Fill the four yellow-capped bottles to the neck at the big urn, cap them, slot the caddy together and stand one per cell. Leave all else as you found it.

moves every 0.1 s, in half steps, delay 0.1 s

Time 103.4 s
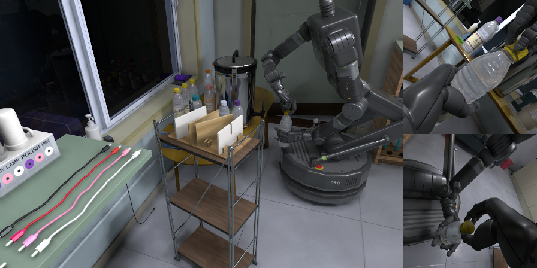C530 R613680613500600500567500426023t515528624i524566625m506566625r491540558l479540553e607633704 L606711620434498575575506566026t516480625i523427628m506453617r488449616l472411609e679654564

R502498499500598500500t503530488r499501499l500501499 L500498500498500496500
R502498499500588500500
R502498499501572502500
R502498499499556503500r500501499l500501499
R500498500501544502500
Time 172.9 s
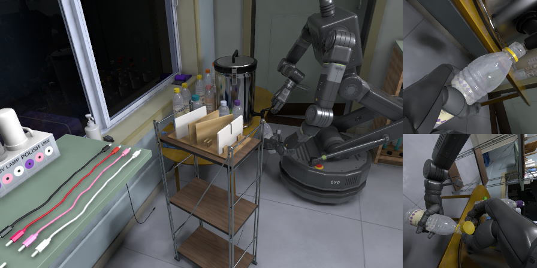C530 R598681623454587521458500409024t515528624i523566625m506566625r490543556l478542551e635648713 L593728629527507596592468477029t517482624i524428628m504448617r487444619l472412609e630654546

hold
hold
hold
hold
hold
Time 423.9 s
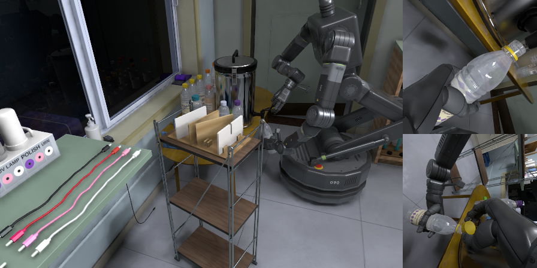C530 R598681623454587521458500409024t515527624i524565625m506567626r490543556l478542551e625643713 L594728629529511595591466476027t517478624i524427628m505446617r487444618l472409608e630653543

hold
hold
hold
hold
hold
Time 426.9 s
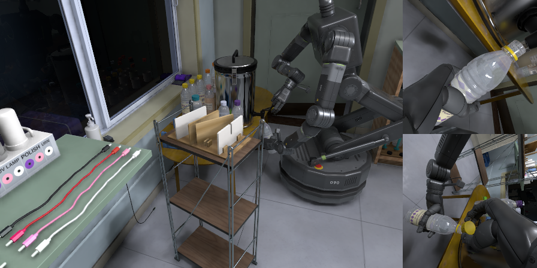C530 R598681623454587521458500409024t515527624i524565625m506567626r490543556l478542551e625643713 L594728629529511595591466476027t517478624i524426628m505446617r487444618l472409608e630653543

hold
hold
hold
hold
hold
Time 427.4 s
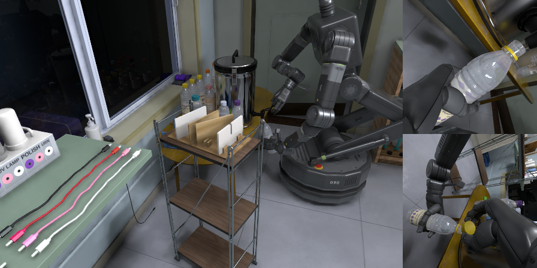C530 R598681623454587521458500409024t515527624i524565625m506567626r490543556l478542551e625643713 L594728629529511595591466476027t517478624i524426628m505446617r487444618l472409608e630653543

hold
hold
hold
R495492503
R489484506
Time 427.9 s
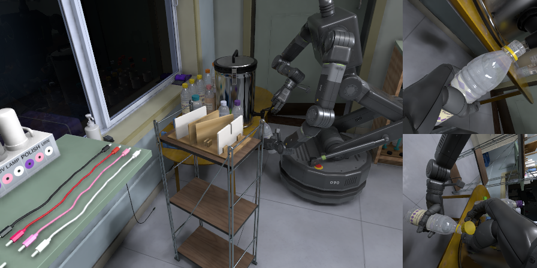C530 R598681623454587521458500409024t515527624i524565625m506567626r490543556l478542551e625643713 L594728629529511595591466476027t517478624i524426628m505446617r487444618l472409608e630653543

R486476507
R486470507
R482470509
R479472511t499515496i500495499m499491497
R479476511
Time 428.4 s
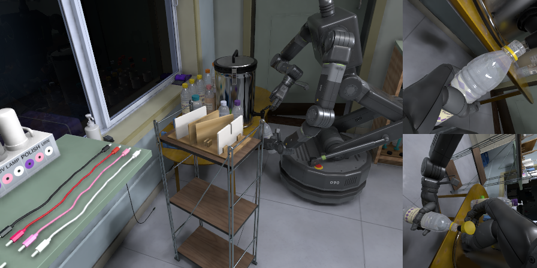C530 R595676625454587521458500409024t516527624i524565625m507566625r490543556l478542551e623641715 L594728629529511595591466476027t517478624i524426628m505446617r487444618l472409608e630653543

R482480509e481482510
R489486506e486486507
Re493494504
R500498500
hold
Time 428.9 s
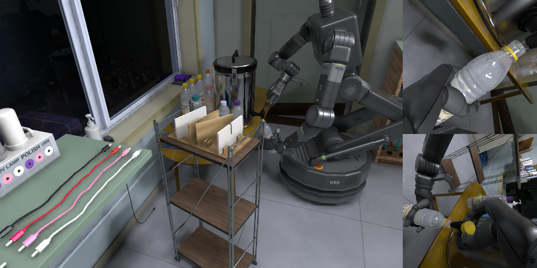C530 R591673626455587521458500409024t515527624i525565625m506567626r490543556l478542551e620638717 L594728629529511595591466476027t517478624i524426628m505446617r487444618l472409608e630653543

hold
hold
hold
hold
hold
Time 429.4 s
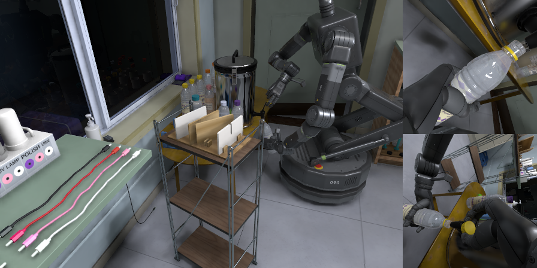C530 R591673626454587521458500409024t515527624i525565625m506567626r490543556l478542551e620638716 L594728629529511595591466476027t517478624i524426628m505446617r487444618l472409608e630653543

hold
hold
hold
hold
hold
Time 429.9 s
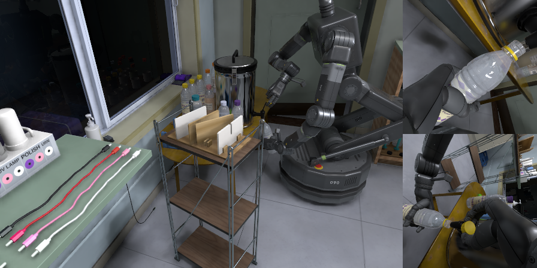C530 R591673626454587521458500409024t515527624i525565625m506567626r490543556l478542551e620638716 L594728629529511595591466476027t517478624i524426628m505446617r487444618l472409608e630653543

hold
hold
hold
hold
hold
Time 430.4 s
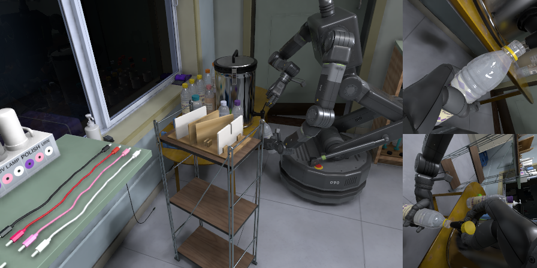C530 R591673626454587521458500409024t515527624i525565625m506567626r490543556l478542551e620638716 L594728629529511595591466476027t517478624i524426628m505446617r487444618l472409608e630653543

hold
hold
hold
hold
hold
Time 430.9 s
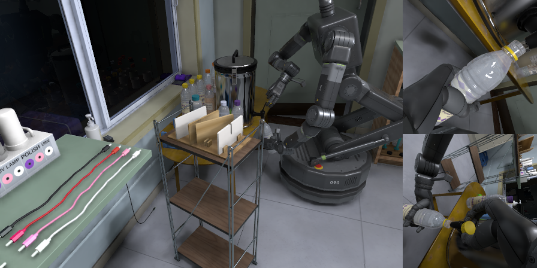C530 R591673626454587521458500409024t515527624i525565625m506567626r490543556l478542551e620638716 L594728629529511595591466476027t517478624i524426628m505446617r487444618l472409608e630653543

hold
hold
hold
hold
hold
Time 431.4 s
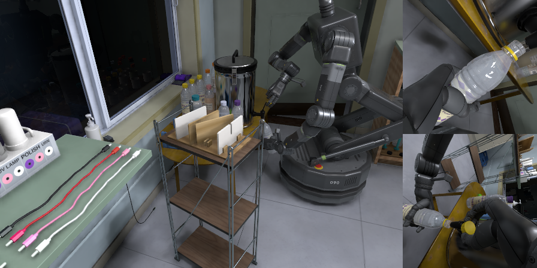C530 R591673626454587521458500409024t515527624i525565625m506567626r490543556l478542551e620638716 L594728629529511595591466476027t517478624i524426628m505446617r487444618l472409608e630653543

hold
hold
R500496500
R495494503
R488490504
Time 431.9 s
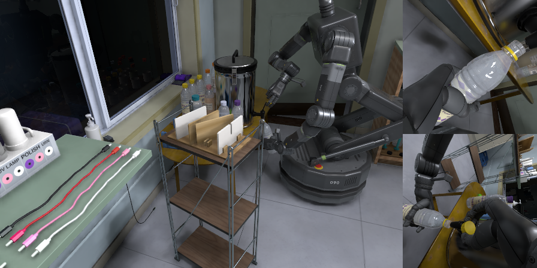C530 R591673626455587521458500409024t515527624i525565625m506567626r490543556l478542551e620638716 L594728629529511595591466476027t517478624i524426628m505446617r487444618l472409608e630653543

R485490506
R486492507
R492494506499500498500
hold
R496496502500500500500t500516495i498494498m500490496
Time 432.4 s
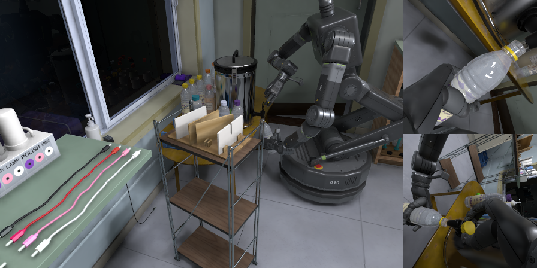C530 R589671627455587521458500409024t515527624i525565625m506567626r490543556l478542551e619636718 L594728629529511595591466476027t517478624i524426628m505446617r487444618l472409608e630653543

R496498502t500518495i498493498m500489496
Rt500520494i498492497m500488495
hold
R501494502 L504498500
R508484498 L512498496
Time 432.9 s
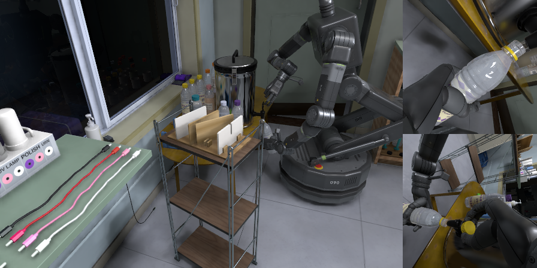C530 R589671627455587520459500409023t515528624i524564625m506566625r490543556l478542551e619636718 L594728629529511595591466476027t517478624i524426628m505446617r487444618l472409608e630653543

R517474493501498502500 L520498491
R526470489502494499500t500514496i499495499m500491497 L527496488
R528474489503488496500 L533496485
R527482490503478494500 L537496485
R522490491505470493500 L535492486502502504500
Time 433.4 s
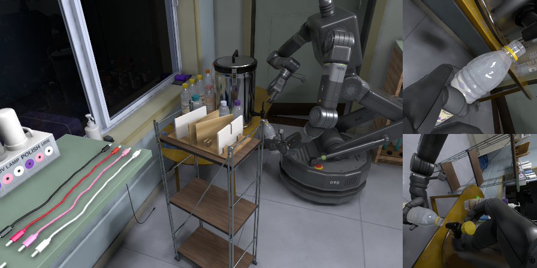C530 R592667626455587520461501408023t515527624i524564625m506567626r490543556l478542551e617636716 L598728627529511595591466476027t517478624i524426628m505446617r487444618l472409608e633653541

R519498492506464490500 L534486487504504507500
R516502492507462487500e470462516 L528478489506508511500
R515504494507460487500e467458515 L528474494506510515500
R514502493505460488500t500516495m500490496e468458512 L527470495507512517500
R515502494505460488500t500515496m500491497 L528466494509512518500
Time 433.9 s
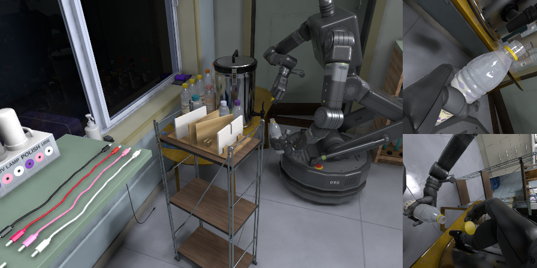C530 R597666623458590511490508401024t515527624i524564625m506567626r490543556l478542551e611629719 L606725624532509594592473471027t517478624i524426628m505446617r487444618l472409608e637652537

R514502493507460487500 L527464495509514518500
R515504494508460489500 L527464495510514519500
R514504493508460489500t501514497 L525464496510512519500
R514504493505460488500 L525466496509512518500
R514502493505460488500 L523468497508512516500
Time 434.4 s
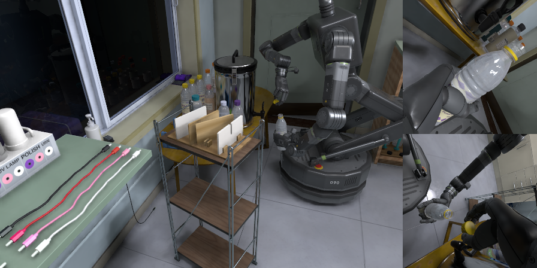C530 R600668621464593503525513404024t515527624i524564625m506567626r490543556l478542551e604620719 L613717622541506591591490460027t517478624i524426628m505446617r487444618l472409608e638650533

R516502492507460487500 L519474497507510514500
R514502493508460489500 L514480497506506511500
R514502493507460487500
R514504493507460487500 L503494501499502503500
R514504493507460487500 L501496502
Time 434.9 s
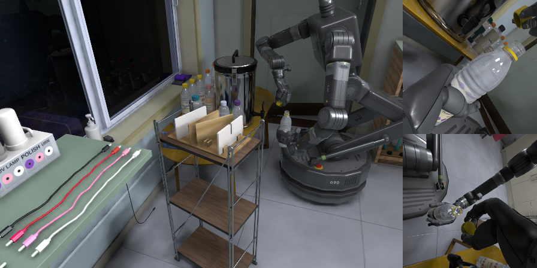C530 R604669619474596498557514419024t515527625i524564625m506567626r490543556l478542551e597612714 L617712621546505588589501454027t517478624i524426628m505446617r487444618l472409608e639649531

R514504493506460490500
R516502492506460490500
R516504492508460489500
R513504491507460487500
R513504491507460487500
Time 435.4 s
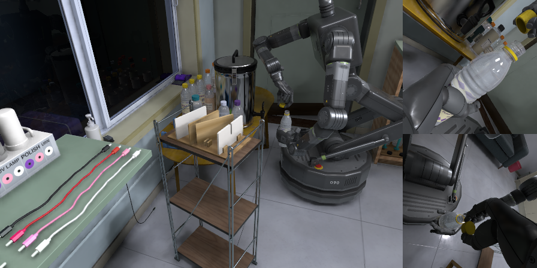C530 R607670616484599496582511443024t515527625i524564625m506567626r490543556l478542551e592610705 L617712621547505588588501453027t517478624i524426628m505446617r487444618l472409608e638649531

R513502491506460490500
R516504492506460490500
R514504493506462490500
R514504493506466490500e492498450
R511502494507472492500
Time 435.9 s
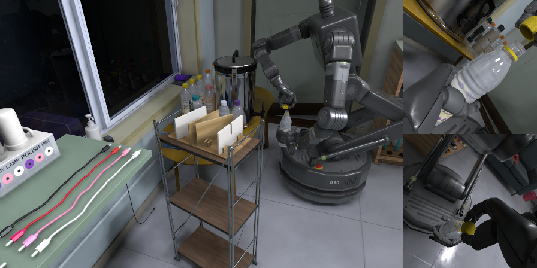C530 R611672614495600498596504474024t515527625i524564625m506567626r490543556l478542551e589611694 L617712621547505588588501453027t517478624i524426628m505446617r487444618l472409608e638649531

R507500496504478495500
hold
hold
hold
hold
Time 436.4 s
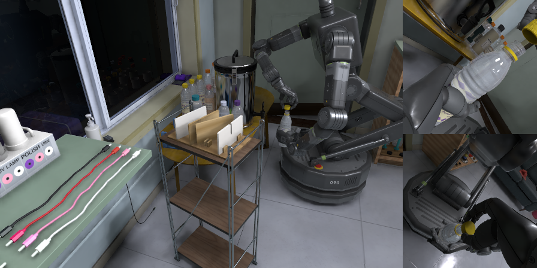C530 R612672613499600500599501489024t515527625i524564625m506567626r490543556l478542551e588610687 L617712621547505588588501453027t517478624i524426628m505446617r487444618l472409608e638649531

hold
R503502501 L501494497
R504508500499500498500 L502492495498498501500
R504512500 L502494495
R504512500
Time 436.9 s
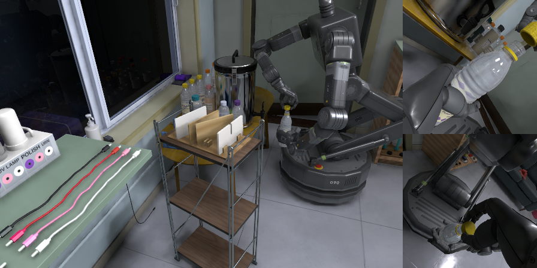C530 R613673613499600500599501489024t515527625i524564625m506567626r490543556l478542551e588611687 L617712621547505588588501453027t516478624i524426628m505446617r487444618l472409608e639649530

R504512500 L500496500
R504512500
R502510499
R500508500
hold
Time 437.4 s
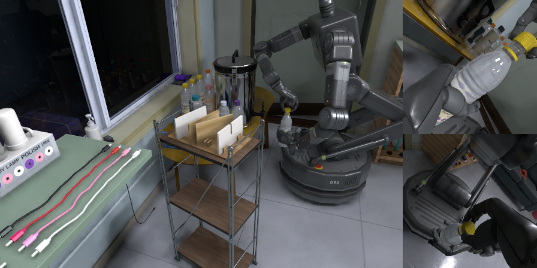C530 R613676613500600500599500489024t515527625i524564625m506567626r490543556l478542551e589613686 L617711620546505589589501454027t516478624i524426628m505446617r487444618l472409608e639649530

hold
hold
R501500502
R501504502
R501506502
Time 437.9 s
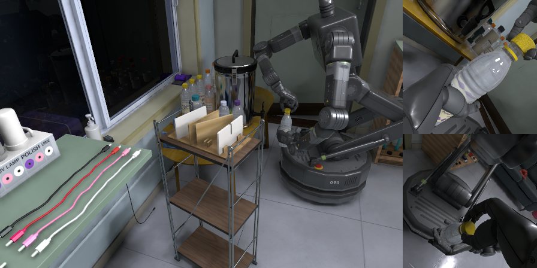C530 R613677613500600500599500489024t515527625i524564625m506567626r490543556l478542551e589614686 L617711620546505589589501454027t516478624i524426628m505446617r487444618l472409608e639649530

R503504501500506500500 L500496500498498501500
R503502501500532500500 L499496503498486501500
R503500501500564500500 L497496504498472501500
R501500502500594500500t502516495m500490496e520510585 L497496504498462501500
R501500502500612500500t502518495i499494499 L495496503498458501500
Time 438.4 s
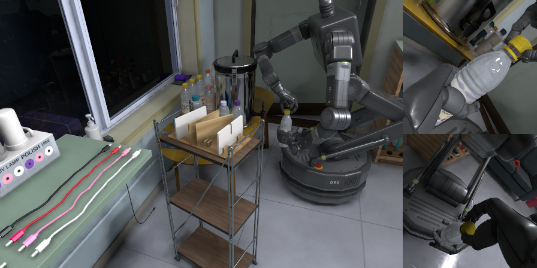C530 R613678612500600500595500470024t515527625i524564625m506567626r490543556l478542551e591615691 L617711621539505592592501461027t516478624i524426628m505446617r487444618l472409608e643649530

R501500502500620500500t502520494m499489496e544530596 L495496503498460501500
R503500501500622500500t502521494i498492498m499488496e581576588 L495498503498460501500
R503500501498622501500e600594569 L495496503498460501500
R501500502499622503500 L496496502498460501500
R501500502501622502500 L496496502498460501500
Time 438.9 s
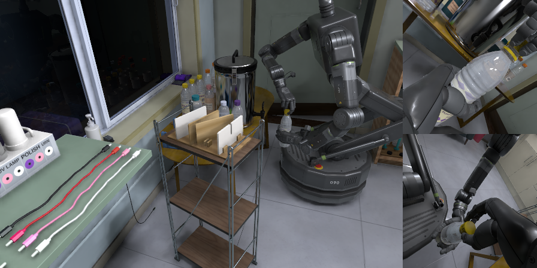C530 R613679612501600500539500408023t515528624i524564625m506567625r490543556l478542551e605627712 L614711621510505599600501490027t516478624i524426628m505446617r487444618l472409608e659651533

R500500500501622502500 L494496501498460501500
R500500500501624502500 L495496498498460501500
R500500500501624502500 L495496498498458501500
R501500502501614502500 L495498498498458501500
R501500502501594502500 L495498498500460500500
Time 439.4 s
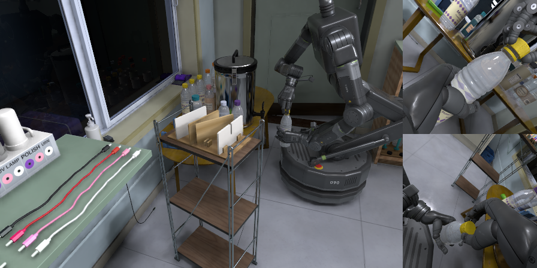C530 R613679612501600500434500425023t515528624i523564625m506567626r490543556l478542551e632649708 L611711621473505596596501527027t515478624i524426628m505446617r487445618l472409608e674652543

R500500500501562502500 L495498498499460498500
L495498498499460498500
Rt501517495i499493498m500489496 L495498498499458498500r501505498
Rt501514496i500495498m500490496 L494498497500460500500
R501498502 L497496499500474500500
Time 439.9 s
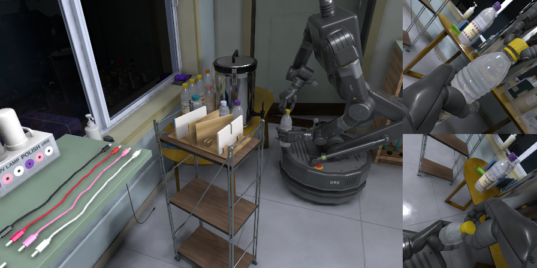C530 R613679612500600499408500461023t515528624i523565625m506567626r490543556l478542551e644656697 L608711620446505584584502554027t515478624i524426628m505446617r487445618l472409608e684652558

hold
L500498500499498498500
hold
hold
hold
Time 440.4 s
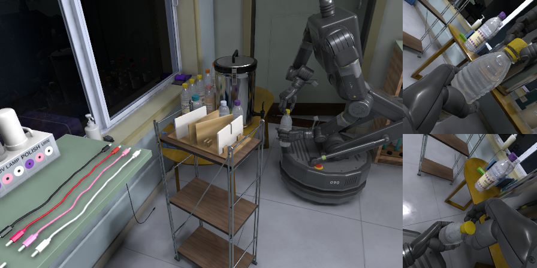C530 R613679613500600500408500461023t515528624i524565625m506567626r490543556l478542551e644656697 L607711619433505574575502567027t515478624i524426628m505446617r487445618l472409608e685652564

Rt501511497i499496499m500492497
R500498500500494500500t500504499i500499500m500497499 L500496500500502500500
R500498500500466500500t500499500i500501500m500501500e466484529 L501496502500514500500
R500500500500434500500t500499500i500501500m500501500 L504498503499528498500
R498500501500406500500t499498500i500502500m500502500 L504498503499538498500
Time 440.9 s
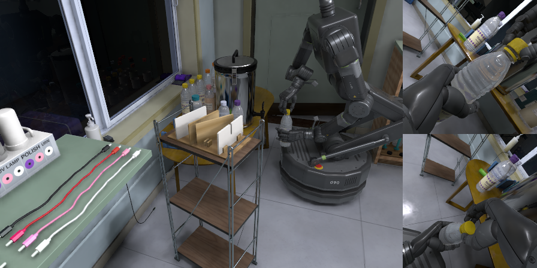C530 R613679613500600500411500454025t516527624i525566625m506568626r490543556l478542551e642655699 L608711620436505576577502564027t515478624i524426628m505446617r487445618l472409608e685652563

R500500500500388500500t499498500i500502500m500502500e394424574 L506498503499542498500
R500498500499378498500t499495500i500505500m500505500r500499501l500500501 L506496503499542498500
R501496502499376498500t500496500m500503500r500498504l500498504 L506498503499540498500i500502500
R499496503499380498500t500498500i499503500m500501499l500499503 L505498502497538499500r501505498
R498496501499382498500r500499506l501498505 L505496502498538501500
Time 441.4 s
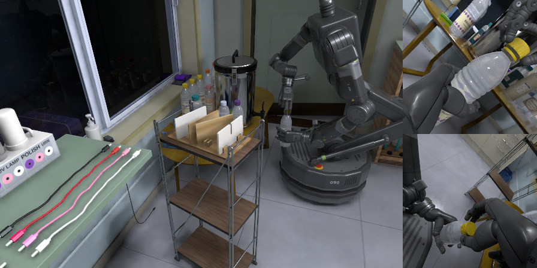C530 R614679613500600501481501402035t515522625i525571625m506573626r490542557l478541552e618638714 L610711621464505593593501536027t515478624i524426628m505446617r487445618l472409608e677652548

R497496499499382498500r500499505l500500503 L507496501498540501500
R499496498498382496500r500500504l500500503e427442435 L507498501500540500500
R500496500498380496500r500500502l500500502 L506498499497538499500
R502496499499378498500r500500502 L507498501497538499500
R502496499499388498500l501500501 L509496500497540499500
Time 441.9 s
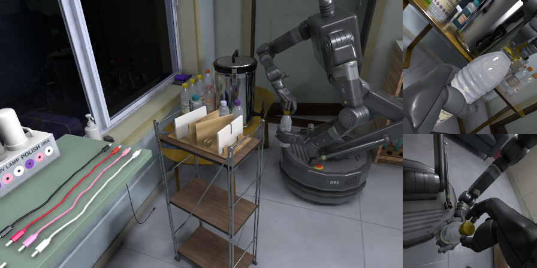C530 R613679613500600501571501430035t515521625i524572625m506572625r490541564l478540558e597621703 L613712622495505600600501505027t515478624i524426628m505446617r487445618l472409608e664651536

R502496499499404498500l501500501 L508496498498540501500
R502498499499436498500r500500501 L507496496498540501500
R502498499500470500500l500499501 L506496499498540501500
R501498502 L506496499497540499500
L506496499498540501500
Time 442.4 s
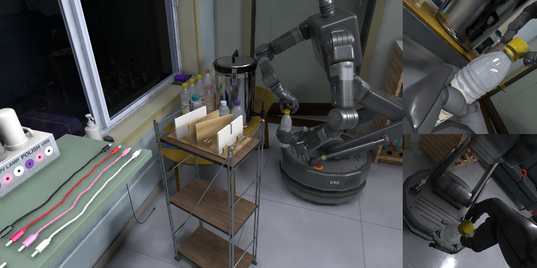C530 R613679612501600500599499488035t515521625i524572625m506572625r490540566l479540559e592618686 L616712621525505597597501475027t515478624i524426628m505446617r487445618l472409608e648650530

L504498498498528501500
L502498499498514501500
hold
hold
hold
